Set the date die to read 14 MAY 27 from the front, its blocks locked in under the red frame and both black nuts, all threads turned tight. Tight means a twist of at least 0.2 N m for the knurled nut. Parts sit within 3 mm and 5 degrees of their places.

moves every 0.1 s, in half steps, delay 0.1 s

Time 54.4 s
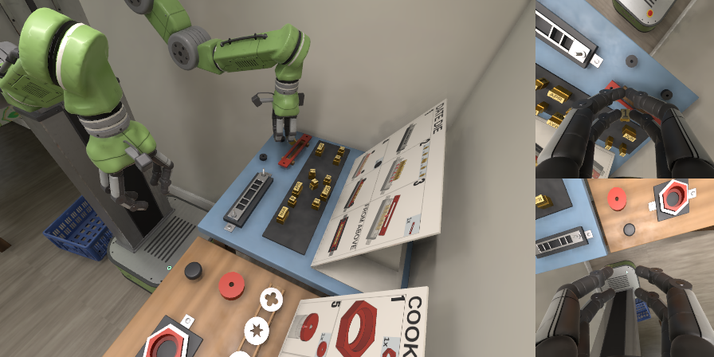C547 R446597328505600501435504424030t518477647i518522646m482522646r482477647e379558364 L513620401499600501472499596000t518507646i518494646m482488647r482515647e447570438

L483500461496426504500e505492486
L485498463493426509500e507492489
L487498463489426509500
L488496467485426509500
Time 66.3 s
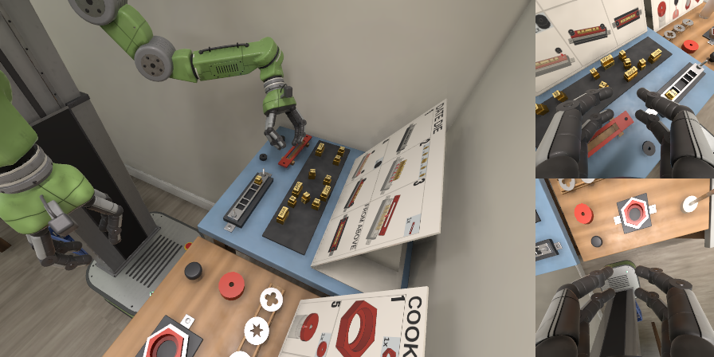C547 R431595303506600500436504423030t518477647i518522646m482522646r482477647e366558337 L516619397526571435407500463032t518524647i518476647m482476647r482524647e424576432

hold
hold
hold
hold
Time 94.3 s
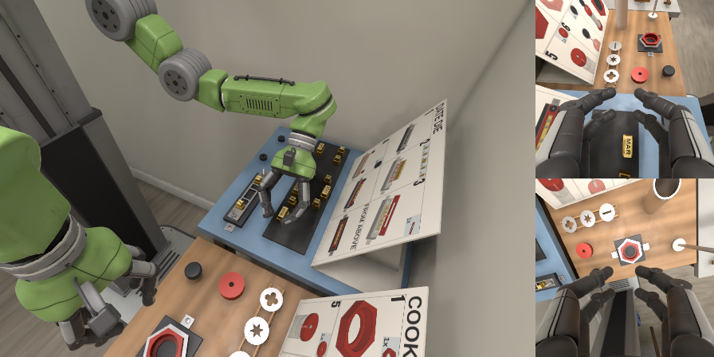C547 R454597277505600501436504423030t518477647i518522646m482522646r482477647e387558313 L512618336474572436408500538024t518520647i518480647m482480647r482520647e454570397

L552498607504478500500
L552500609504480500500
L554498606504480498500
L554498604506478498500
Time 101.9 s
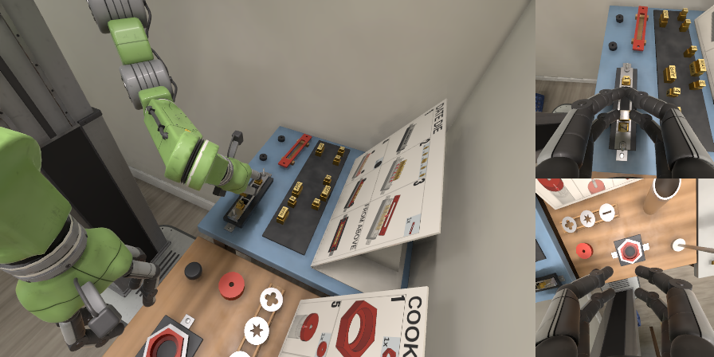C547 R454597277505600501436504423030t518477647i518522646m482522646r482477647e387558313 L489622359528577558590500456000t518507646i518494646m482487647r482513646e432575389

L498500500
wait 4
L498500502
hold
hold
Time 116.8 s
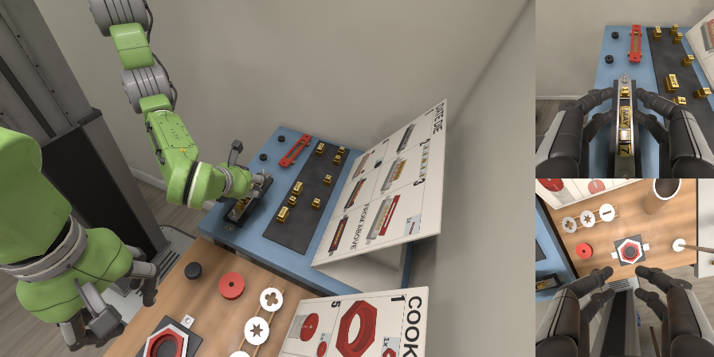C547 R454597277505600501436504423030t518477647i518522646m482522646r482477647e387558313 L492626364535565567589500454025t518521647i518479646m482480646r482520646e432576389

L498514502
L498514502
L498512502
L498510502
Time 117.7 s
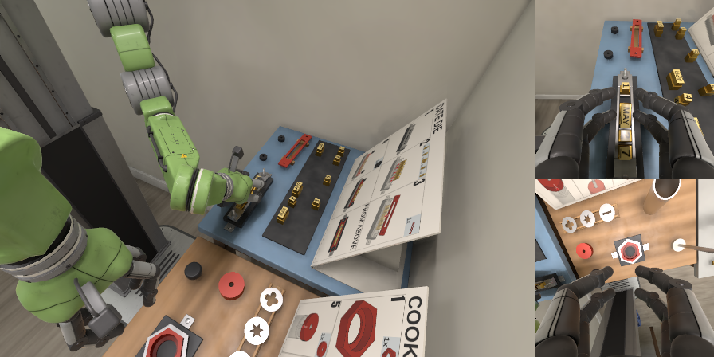C547 R454597277505600501436504423030t518477647i518522646m482522646r482477647e387558313 L491630364535566567589500454022t518519647i518481646m482481646r482520646e432577388

Lt500495500i500504500m500504500r500496500
Lt500495500i500504500m500504500r500496500
Lt500495500i500504500m500504500r500496500
Lt500495500i500504500m500504500r500496500
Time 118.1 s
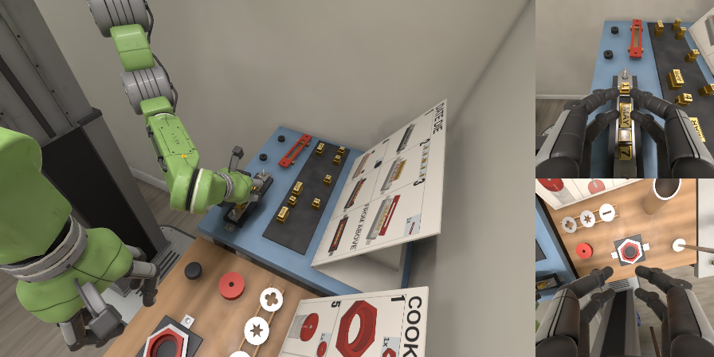C547 R454597277505600501436504423030t518477647i518522646m482522646r482477647e387558313 L492630364535566567589500454010t518512647i518486646m482486646r482515647e432577388

Lt500495500i500505500m500504500r500501500
Lt500495500i500505500m500499500
Lt500495500i500505500m500499500
Lt500497500i500505500
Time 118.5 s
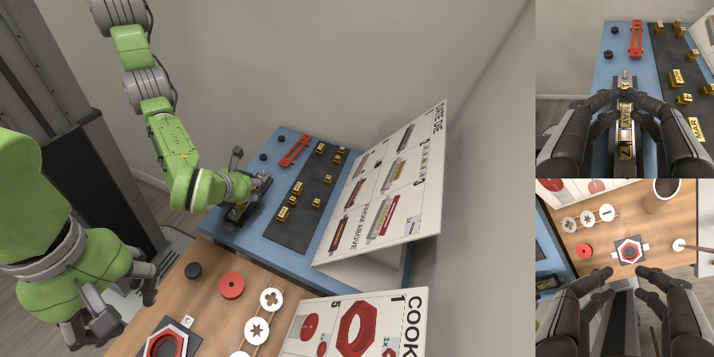C547 R454597277505600501436504423030t518477647i518522646m482522646r482477647e387558313 L491630364535566567589500454000t518506647i518491647m482486647r482516647e432577388

Lt500499500i500501500m500501500r500499500
Lt500495498i500507497m500508498r500492498
Lt500495498i500506497m500507498r500493498
hold
L498498500
L498494500
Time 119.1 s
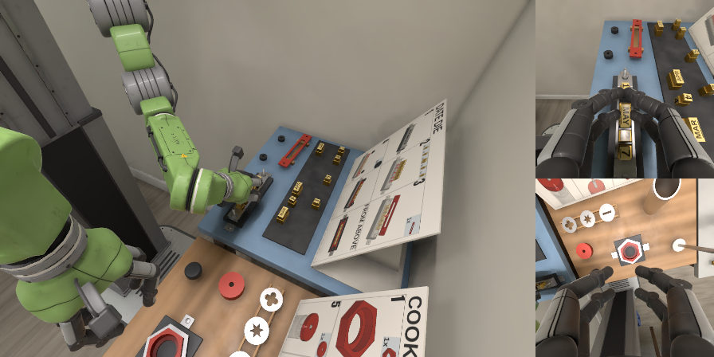C547 R454597277505600501436504423030t518477647i518522646m482522646r482477647e387558313 L491630364535566567589500454000t518504647i518492647m482488647r482515646e432577388

L500488502
L500484502
L498484502t500497498i500505498
L498484502
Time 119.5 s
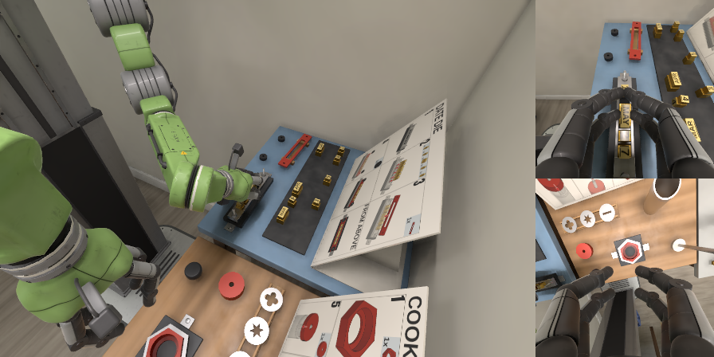C547 R455597277505600501436504423030t518477647i518522646m482522646r482477647e387558313 L492627364535566567589500454000t518504647i518492647m482488647r482515646e432576389

L498488500
L498494500
Li500504498
hold
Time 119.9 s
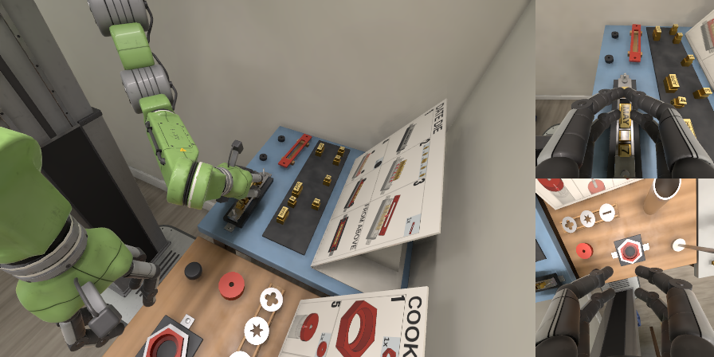C547 R454597277505600501436504423030t518477647i518522646m482522646r482477647e387558313 L492626364535566567589500454000t518505646i518492647m482488647r482515646e432576389

hold
L500498504492498503500
L500498506486498507500
L501498508481500509500t500498498
L501498508477500512500
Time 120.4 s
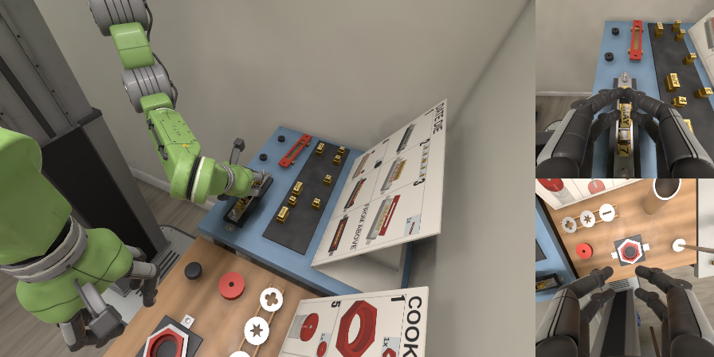C547 R454597277505600501436504423030t518477647i518522646m482522646r482477647e387558313 L492626364532571563589500455000t518505646i518492646m482488647r482515646e431577392

L503498508477498512500
L503500508477498512500t500497499
L501500508481498509500
L500500506484498507500
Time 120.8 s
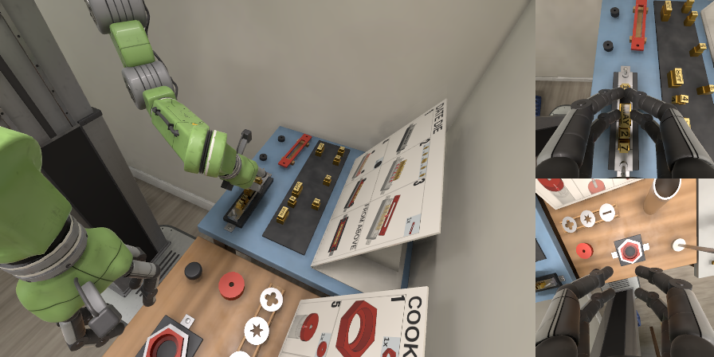C547 R454597277505600501436504423030t518477647i518522646m482522646r482477647e387558313 L492626366524583549590500456000t518505646i518492646m482488647r482515646e430577396

L500500504490500505500
hold
hold
hold
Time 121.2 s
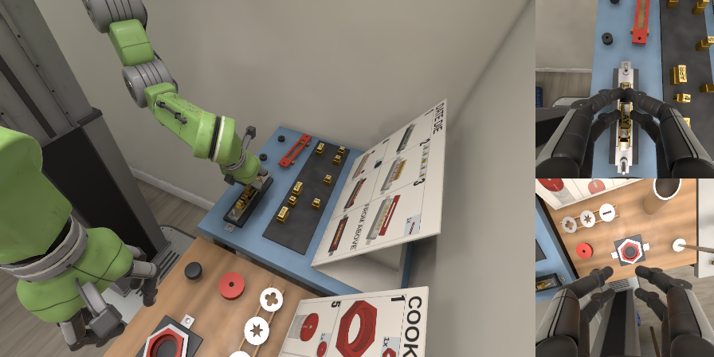C547 R455597277505600501436504423030t518477647i518522646m482522646r482477647e387558313 L492627366522587545590500456000t518505646i518492646m482488647r482515646e430577397

L498498500
L498500500
L498504500
L498506500
L498508500t500498499i500503498
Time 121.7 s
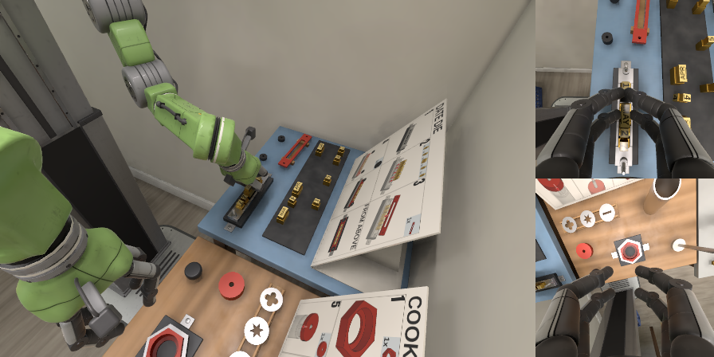C547 R454597277505600501436504423030t518477647i518522646m482522646r482477647e387558313 L492627366522587545590500456000t518505646i518492646m482488647r482515646e430577397

L498508500
L498508500
L498510500i500503499
L498510502
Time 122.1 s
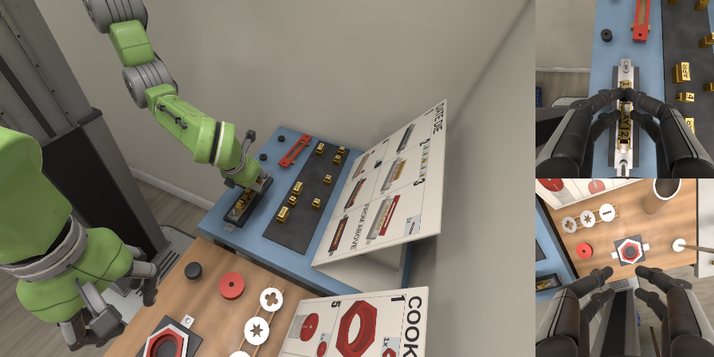C547 R455597277505600501436504423030t518477647i518522646m482522646r482477647e387558313 L492630366522587545590500456000t518505646i518492646m482488647r482515646e430578397

L498510502
hold
hold
hold
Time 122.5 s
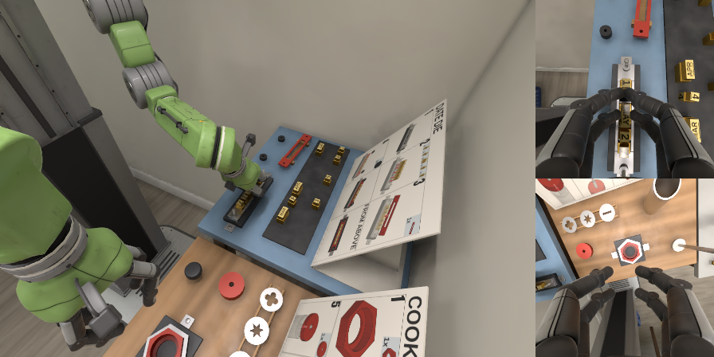C547 R455597277505600501436504423030t518477647i518522646m482522646r482477647e387558313 L492632366522587545590500456000t518505646i518492646m482488647r482515646e430578397

hold
Lm500505498
Lt500502500i500499500m500502499r500498499
Lt500510501i500492501m500496500r500502500
Lt500515500i500487501m500493500r500505500
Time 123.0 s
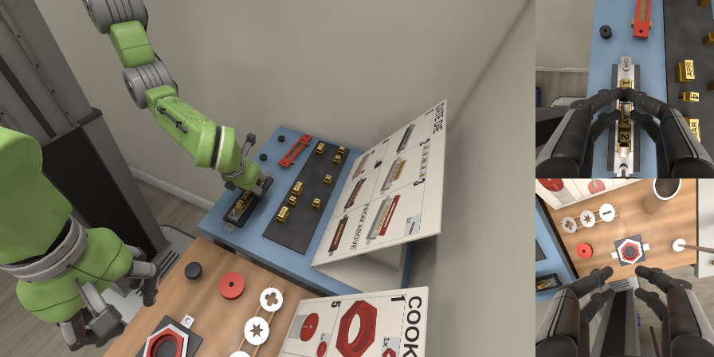C547 R454597277505600501436504423030t518477647i518522646m482522646r482477647e387558313 L492631366522587545590500456003t518509646i518490646m482487647r482515646e430578397

L498496502m500493500r500505500
L498492502
L502468500t500502500i500498500
L510446497502500498500
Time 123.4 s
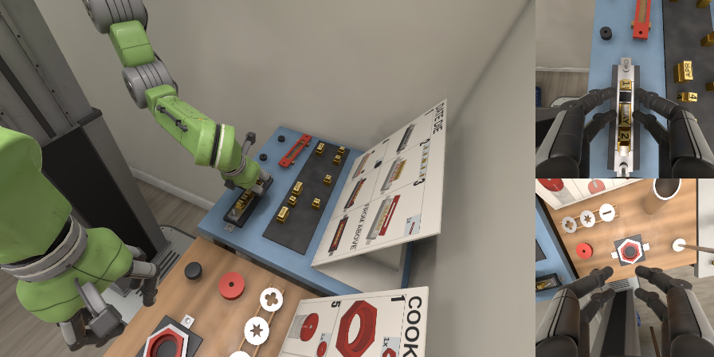C547 R454597277505600501436504423030t518477647i518522646m482522646r482477647e387558313 L493628366522587545590500456025t518521646i518479647m482480647r482520646e430577397

L543444491510506495500t500499501i500501500
L579456482517510491500
L599474479521512488500
L599492477519512489500
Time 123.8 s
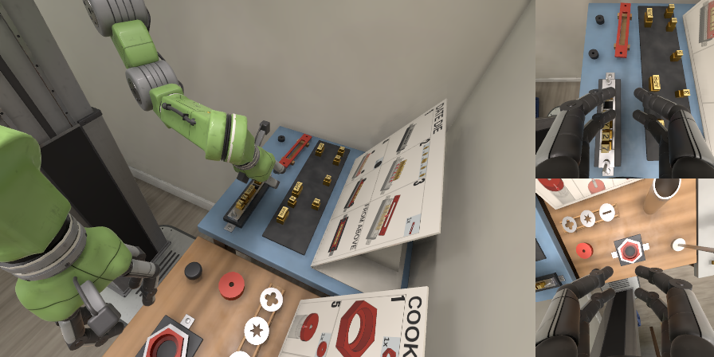C547 R454597277505600501436504423030t518477647i518522646m482522646r482477647e387558313 L507619363529580552587500451024t518520647i518480647m482480647r482520646e438575388

L579506482515512489500
L555516490511510491500
L528524496506506494500
L510526499502504496500
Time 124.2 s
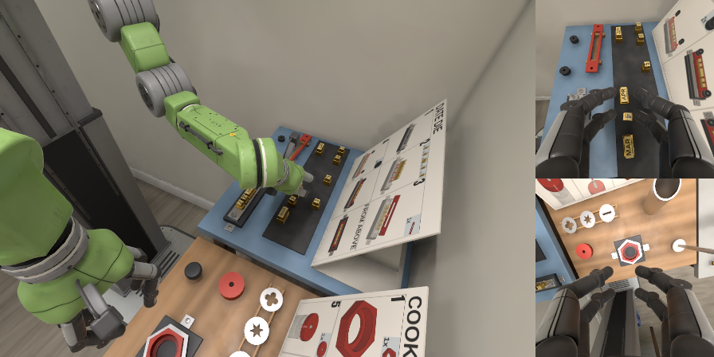C547 R455597277505600501436504423030t518477647i518522646m482522646r482477647e387558313 L521622360536573557584501446023t518520647i518480647m482480647r482520646e446572381

L500516500
hold
hold
L500500502
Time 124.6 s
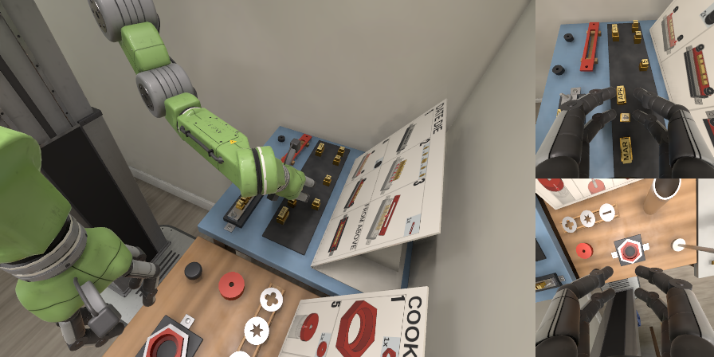C547 R454597277505600501436504423030t518477647i518522646m482522646r482477647e387558313 L521624359538573557583500445023t518520647i518480647m482480647r482520646e446573381

L500502502
L498514502
L498524500
L500528500
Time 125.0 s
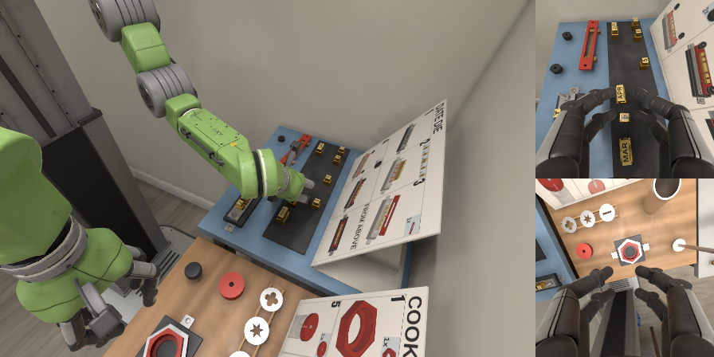C547 R454597277505600501436504423030t518477647i518522646m482522646r482477647e387558313 L521627359538573557583500445023t518520647i518480647m482480647r482520646e446573380

L500528500
L498524502
L498516502
L498508502
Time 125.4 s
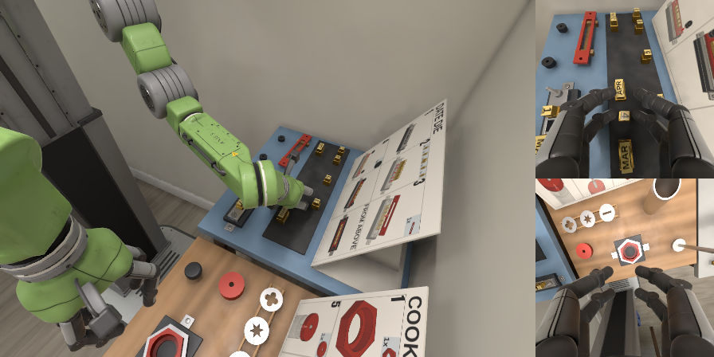C547 R455597277505600501436504423030t518477647i518522646m482522646r482477647e387558313 L521633359538573557583500445023t518520647i518480647m482480647r482520646e446573380

hold
hold
hold
Lt500494500i500506500m500505500r500495500
hold
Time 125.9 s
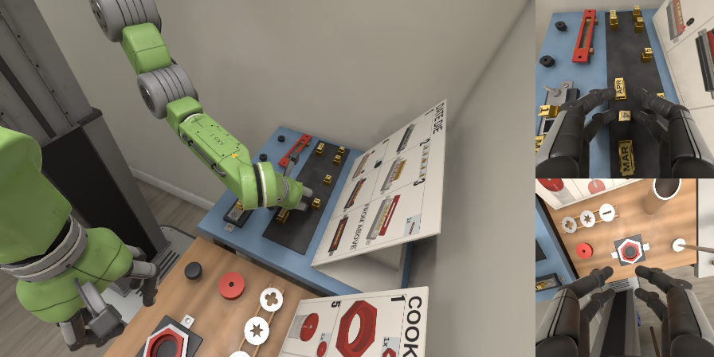C547 R454597277505600501436504423030t518477647i518522646m482522646r482477647e387558313 L521633359538573557583500445023t518519647i518480647m482480647r482520646e446573380

Lt500494500i500506500m500505500r500495500
Lt500494500i500506500m500505500r500495500
Lt500494500i500506500m500505500r500495500
Lt500494500i500506500m500505500r500495500
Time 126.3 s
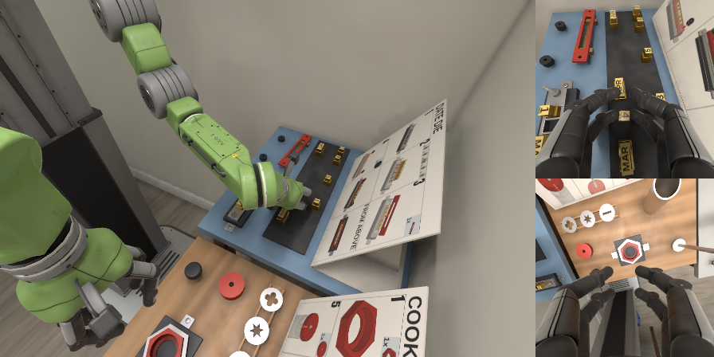C547 R454597277505600501436504423030t518477647i518522646m482522646r482477647e387558313 L521633359538573557583500445007t518511647i518488647m482486647r482514647e446573380

Lt500494500i500506500m500501500r500500499
Lt500498498i500503498m500504498r500496498
Lt500495497i500508496m500510496r500489496
Lm500510496
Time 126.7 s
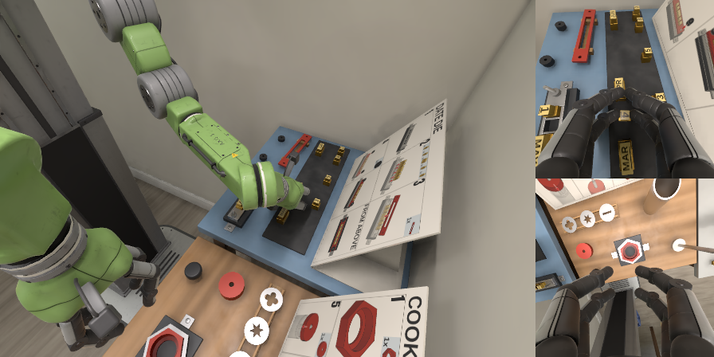C547 R454597277505600501436504423030t518477647i518522646m482522646r482477647e387558313 L521633359538573557583500445000t518506647i518493647m482487647r482514647e446573380

Lt500498499i500503498m500506498r500493498
Lr500494498
L498482500
L496454502
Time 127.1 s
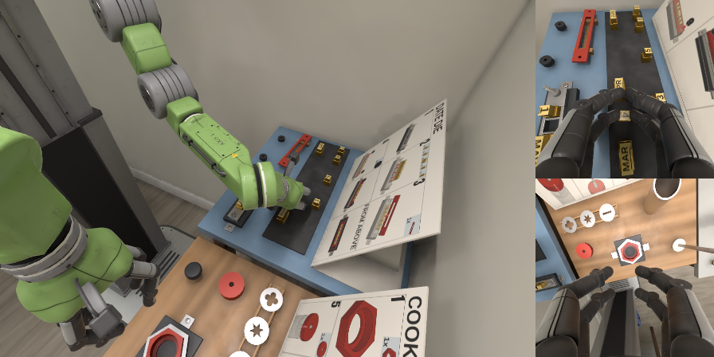C547 R455597277505600501436504423030t518477647i518522646m482522646r482477647e387558313 L521633359538573557583500445000t518506646i518493646m482487647r482513647e446573380

L477436512500498500500
L446436526500492500500
L422454538500488500500
L411478544500486500500
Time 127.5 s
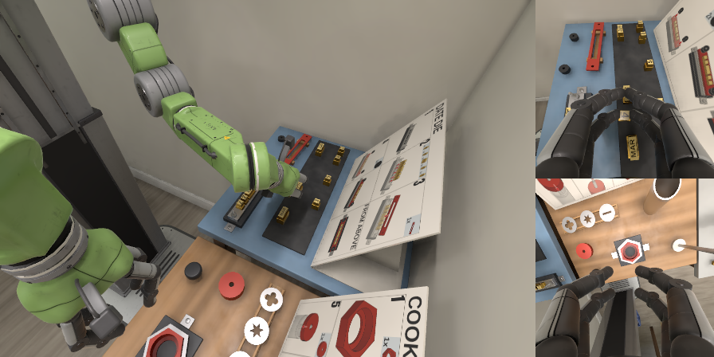C547 R455597277505600501436504423030t518477647i518522646m482522646r482477647e387558313 L514620363536573557585499447000t518506646i518493646m482487647r482513647e439575387

L417496542502486500500
L434506533502488502500
L457514521502492502500
L475522512
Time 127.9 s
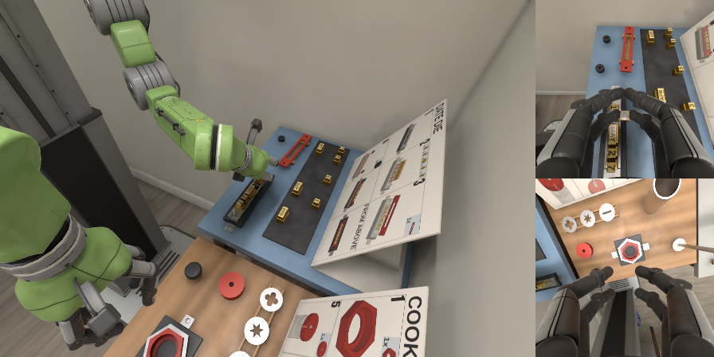C547 R454596277505600501436504423030t518477647i518522646m482522646r482477647e387558313 L498619370532574560589499454000t518506646i518493646m482487647r482513647e431576394

L486520507
hold
L496500502500498500500
hold
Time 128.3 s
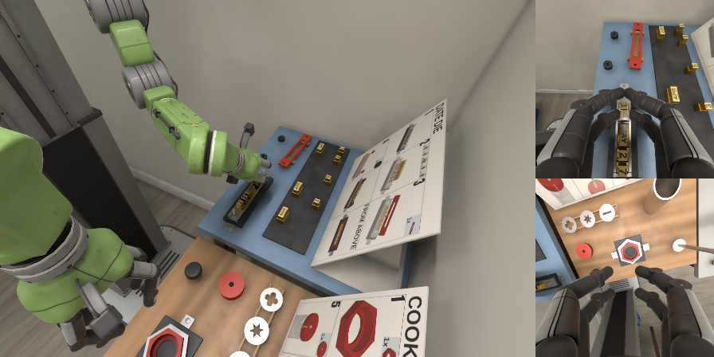C547 R455597277505600501436504423030t518477647i518522646m482522646r482477647e387558313 L496623371531573561589500455000t518506646i518493646m482487647r482513647e430577395

hold
hold
L498508502
L498516504
